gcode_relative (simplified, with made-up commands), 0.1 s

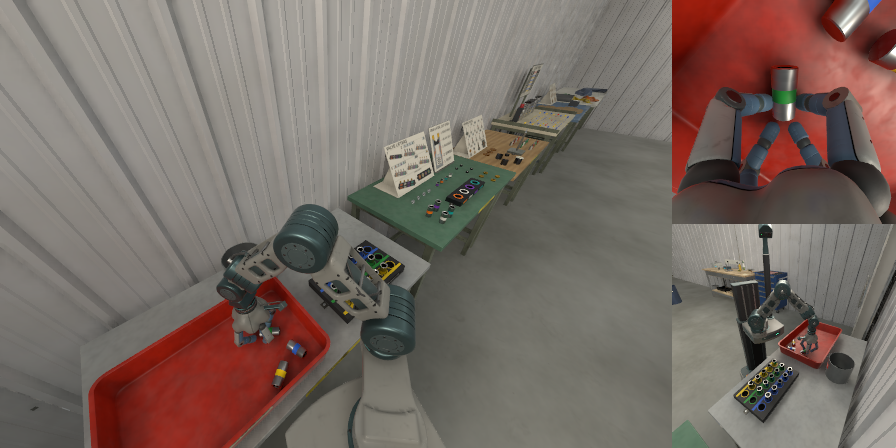R 437 224 827, -1 0 -100, -50 87 0, 34, tips 0 -32 158, 32 0 158, 0 22 154, -22 0 154. Base. Camera 19 130 1561, 72 -31 -63, -39 -92 0

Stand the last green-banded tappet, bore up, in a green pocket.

G91 G1 X-0.3 Y-0.7 Z1.3 A0.0 B0.0 C0.0 S43.5
M100 (thumb) 0.0 -2.4 0.1
M100 (index) 2.1 0.0 -0.8
M100 (middle) 0.0 3.1 0.0
M100 (ring) -2.0 0.0 0.0
